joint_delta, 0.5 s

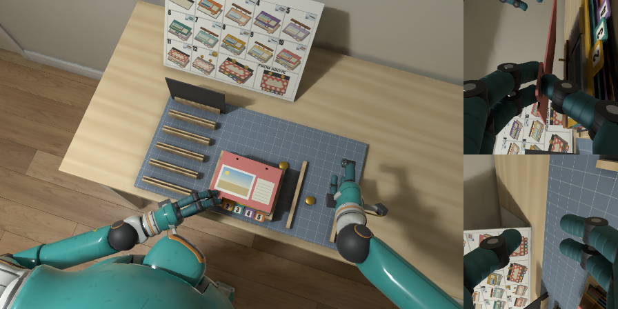R joints 63 96 -72 138 -153 47 82, 466 -298 966, 76 11 -64, -63 -10 -77, 32, tips 0 -25 146, 12 24 147, -12 24 147. L joints 1 33 -46 131 -21 -11 39, 316 -21 924, 64 -76 3, -1 -5 -100, 0, tips 0 7 145, 12 -6 146, -12 -6 147. Torso joints 479. Base. Camera 164 -121 1839, 29 10 -95, 31 -95 0

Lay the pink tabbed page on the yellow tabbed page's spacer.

Rt500500500i500500500m500500500 L487487508487496521501500t500476485i500520490m500522487 B500500500
